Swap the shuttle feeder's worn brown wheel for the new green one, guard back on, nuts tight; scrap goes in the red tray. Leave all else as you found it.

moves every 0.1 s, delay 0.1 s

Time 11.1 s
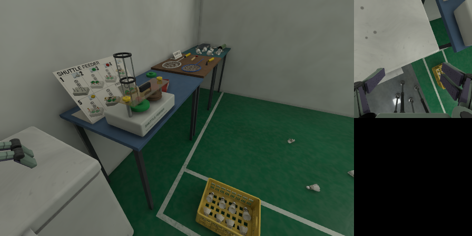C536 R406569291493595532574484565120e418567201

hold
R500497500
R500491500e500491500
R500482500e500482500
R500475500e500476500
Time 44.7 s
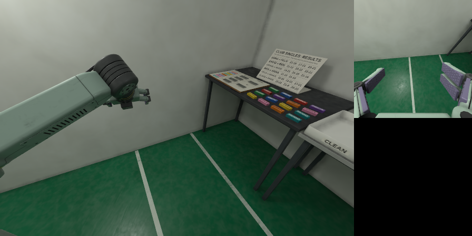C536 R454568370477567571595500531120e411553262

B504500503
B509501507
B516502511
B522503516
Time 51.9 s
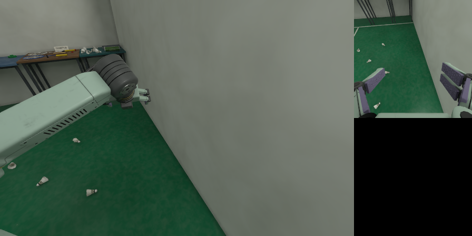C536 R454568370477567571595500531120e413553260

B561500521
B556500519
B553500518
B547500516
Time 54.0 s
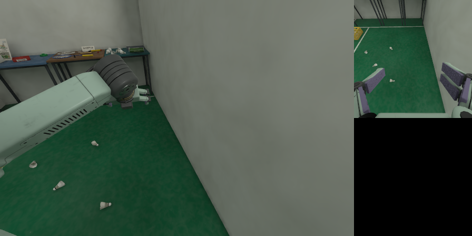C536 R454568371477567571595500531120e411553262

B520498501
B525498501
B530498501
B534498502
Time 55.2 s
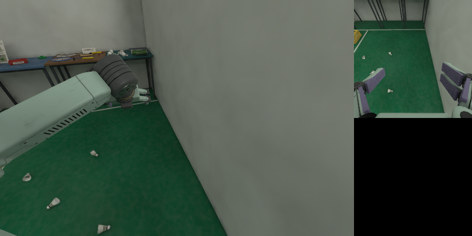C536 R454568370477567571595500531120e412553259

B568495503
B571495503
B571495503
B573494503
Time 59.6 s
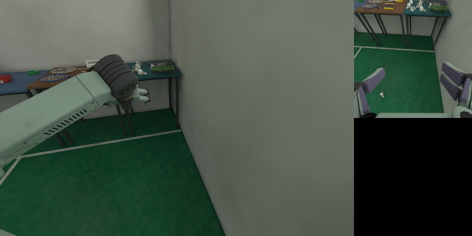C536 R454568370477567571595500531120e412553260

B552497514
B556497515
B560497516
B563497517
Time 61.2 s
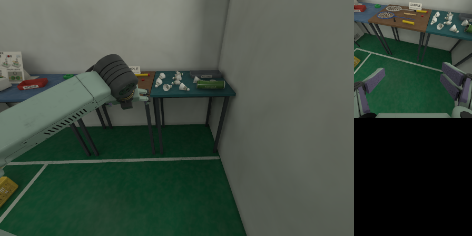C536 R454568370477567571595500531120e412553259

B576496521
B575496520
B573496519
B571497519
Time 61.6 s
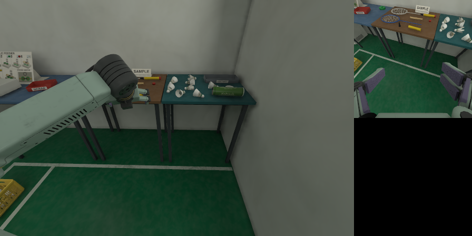C536 R454568371477567571595500531120e412553259

B567497519
B564497518
B560496516
B557497515
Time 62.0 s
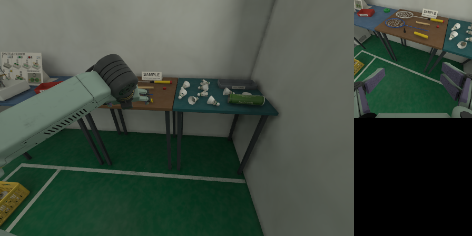C536 R454568370477567571595500531120e412553260

B552497514
B548497513
B543497512
B539498510
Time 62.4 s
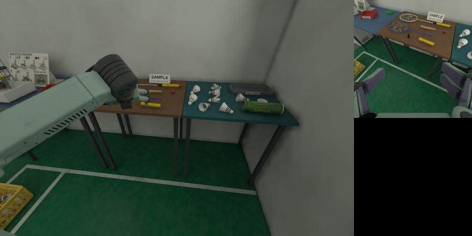C536 R454568370477567571595500531120e412553260

B534498509
B530498508
B524498507
B519499505
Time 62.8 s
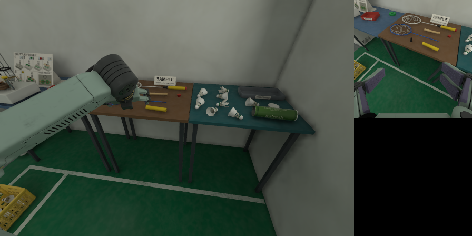C536 R454568370477567571595500531120e412553261

B513499503
B508500502
hold
B506502503
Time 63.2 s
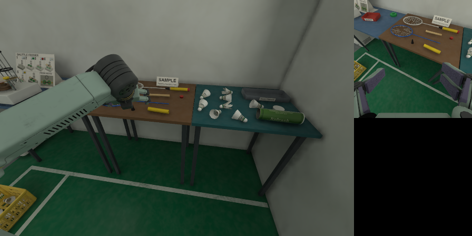C536 R454568370477567571595500531120e411553262

B513504506
B523506510
B531509513
B538511517
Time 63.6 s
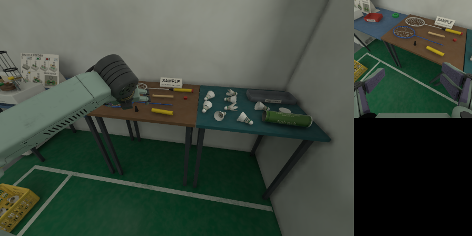C536 R454568370477567571595500531120e412553261

B545514520
B551516523
B556518525
B561519528
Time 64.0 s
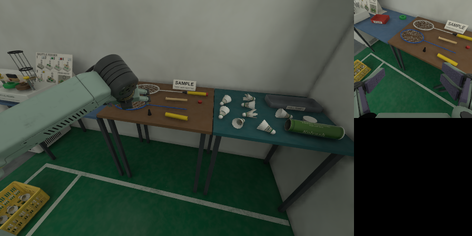C536 R454568370477567571595500531120e413553261

B566521530
B567521530
B571523532
B570522532
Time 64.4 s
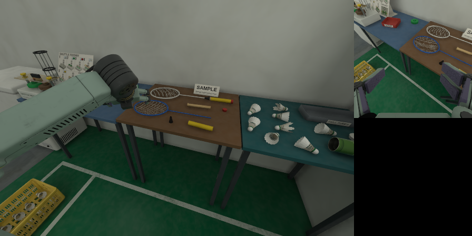C536 R454568370477567571595500531120e414553260

B573523533
B571523532
B570523531
B566521530
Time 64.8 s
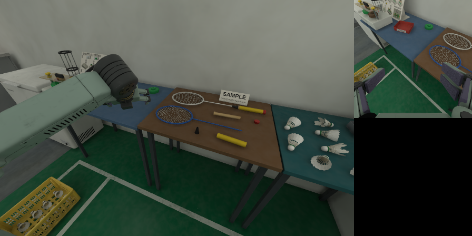C536 R454568370477567571595500531120e414553260

B562519528
B558518526
B553517524
B548515522
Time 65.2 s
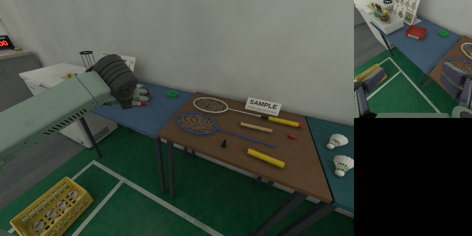C536 R454568370477567571595500531120e413553261

B541512519
B532510514
B525508511
B517505508
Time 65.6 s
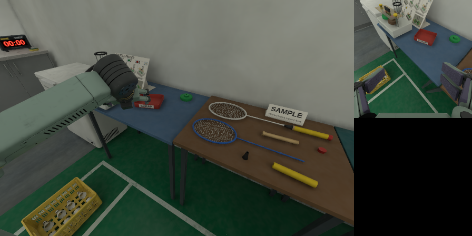C536 R454568370477567571595500531120e412553261

B509502504
B505502501
B507505499
B513510498
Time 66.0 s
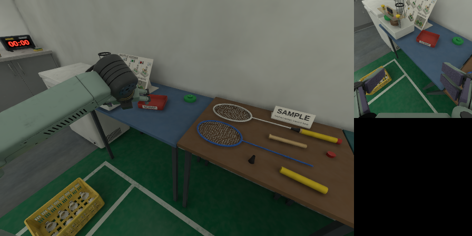C536 R454568371477567571595500531120e411553262

B522516496
B529522495
B535526494
B540530494
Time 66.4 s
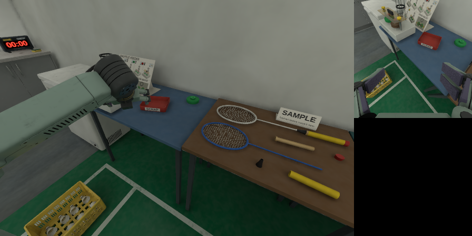C536 R454568370477567571595500531120e413553261

B546534493
B550537492
B555540491
B556541491
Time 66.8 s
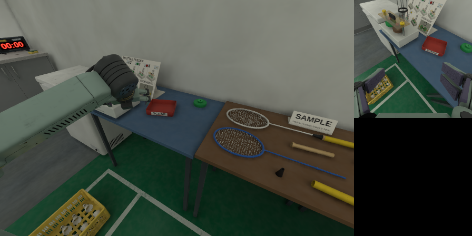C536 R454568370477567571595500531120e414553260

B559544490
B560545490
B560544490
B560544490
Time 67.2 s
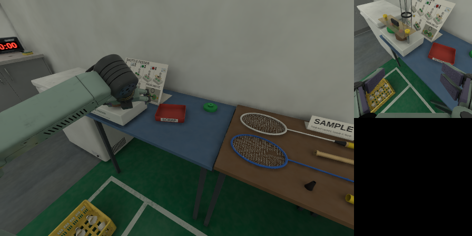C536 R454568370477567571595500531120e414553260

B557542490
B554541491
B551539492
B547535493
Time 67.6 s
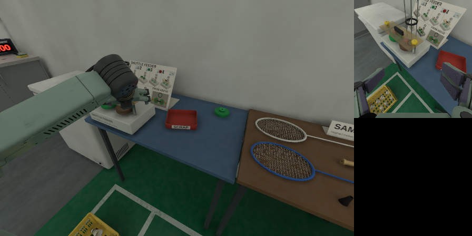C536 R454568370477567571595500531120e414553260

B543532493
B537527494
B530523495
B524518496
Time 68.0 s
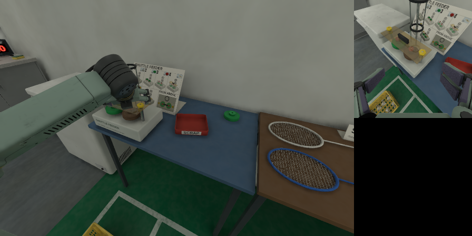C536 R454568370477567571595500531120e413553261

B517513497
B510507498
hold
hold
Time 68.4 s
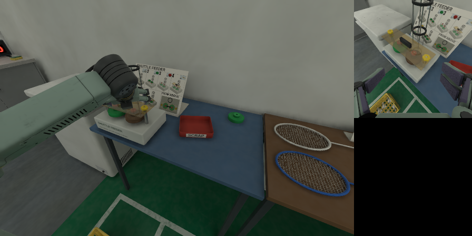C536 R454568370477567571595500531120e411553262

hold
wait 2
B502500501
B511501507
B524504516
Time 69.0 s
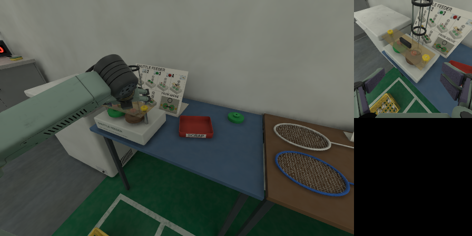C536 R454568370477567571595500531120e411553262

B539507526
B551509533
B560510539
B564511542
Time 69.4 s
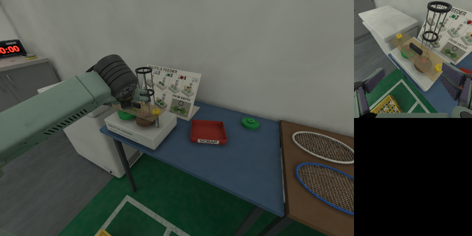C536 R454568370477567571595500531120e411553262

B564511543
B559511540
B550509534
B541507527
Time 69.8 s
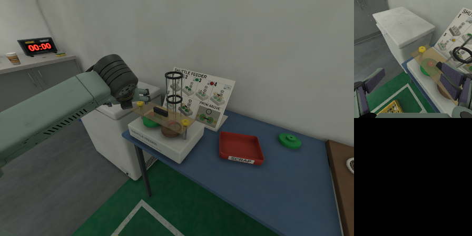C536 R454568370477567571595500531120e411553262

B527504518
B512502508
hold
hold
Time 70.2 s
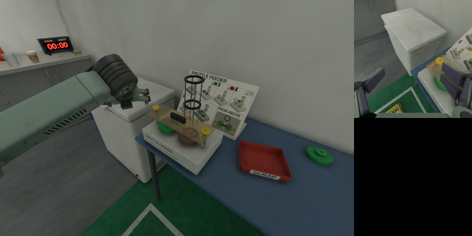C536 R454568370477567571595499531120e411553262

hold
hold
hold
hold
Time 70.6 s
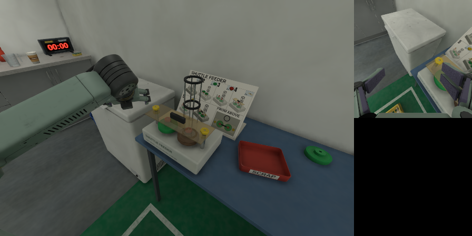C536 R454568370477567571595500531120e411553262

R502500503496505505460
R504500506492512511460
R507501510486523519460
R508502513481532525460
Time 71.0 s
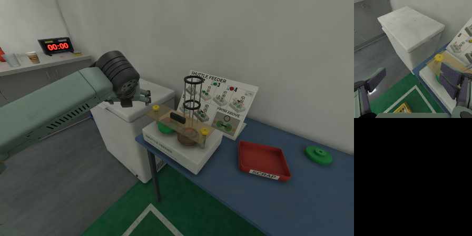C536 R455568372478570568597512520114e412551264

R511503516478539529460
R512503516477542529460e513495534
R512502517477545528460e513505541
R511503517478547525464e515503538
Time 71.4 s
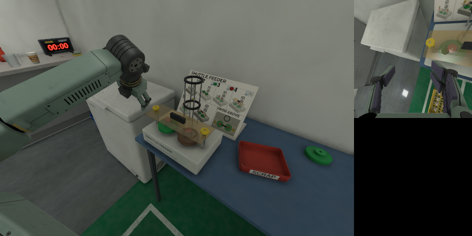C536 R460569378482582555579545458079e417546274

R511504517479548523500e518497533
R512503516480550521500e521495532
R512502516481551519500e522498533
R512502517481553517500
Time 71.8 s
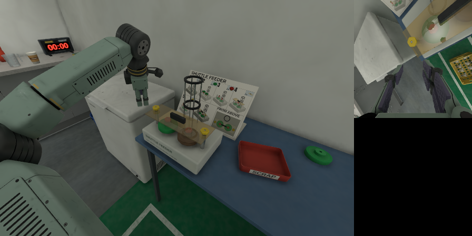C536 R465570385488592538516540410048e424546289

R512502517482554514500
R512503517483554511500e528496530
R512503517484555509500
R512502517485555506500
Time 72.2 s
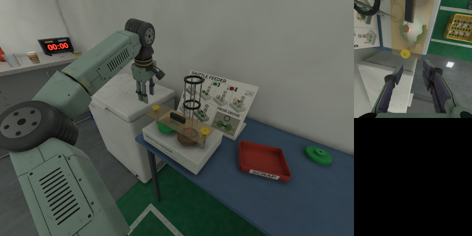C536 R469571392494598520441513420048e435545303

R511502516486554503500
R510503515488550501500
R508502511492539500500
R506502507495527500500
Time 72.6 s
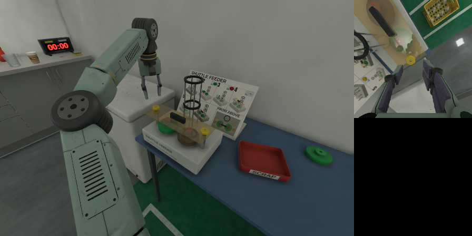C536 R474572399500600503402500479048e450546315

R502500503498513500500
hold
hold
R500500500500500501500
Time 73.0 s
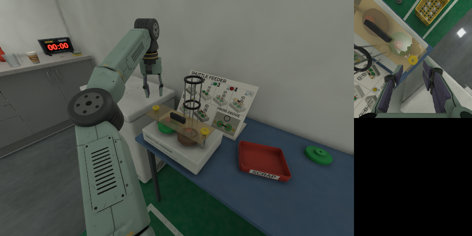C536 R475572400501600500400501496048e455546319

hold
hold
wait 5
R500501500
hold
